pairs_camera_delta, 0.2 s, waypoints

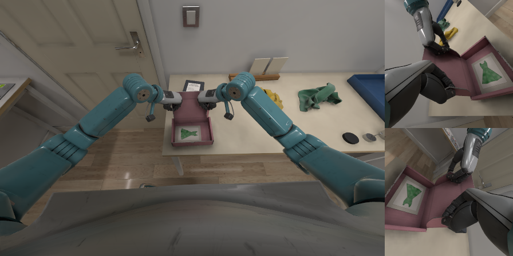R 66 -95 599, 10 29 95, -91 -36 20, 0, tips 14 36 123, 20 48 123, 4 49 122. L -88 -89 597, -11 30 95, -90 38 -22, 0, tips 12 -37 123, 19 -48 122, 5 -52 122. Base. Camera 627, 0 -50 -86

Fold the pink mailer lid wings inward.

R: position x=-7 y=+0 z=+1 rotation rx=-0.1 ry=+0.7 rz=+1.1 thumb thumb_x=+3 thumb_y=+26 thumb_z=-12 index index_x=+0 index_y=-15 index_z=-9 middle middle_x=+1 middle_y=-2 middle_z=-2 | L: position x=+6 y=-2 z=+0 rotation rx=-0.1 ry=-0.8 rz=-1.6 thumb thumb_x=+7 thumb_y=-24 thumb_z=-11 index index_x=+0 index_y=+13 index_z=-7 middle middle_x=+0 middle_y=-2 middle_z=+0 | base forward=+0 left=+0 turn_left=+0.0
